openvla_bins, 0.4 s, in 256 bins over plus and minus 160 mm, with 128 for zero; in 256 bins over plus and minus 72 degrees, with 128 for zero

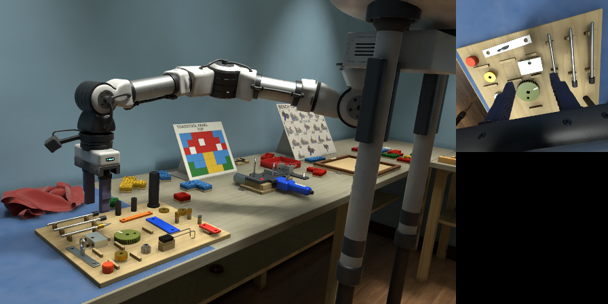R -282 108 810, -7 98 20, -72 -19 67, 55. Base. Camera 397, 7 -98 -20

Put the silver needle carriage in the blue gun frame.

125 167 133 128 128 128 133 128 128 128
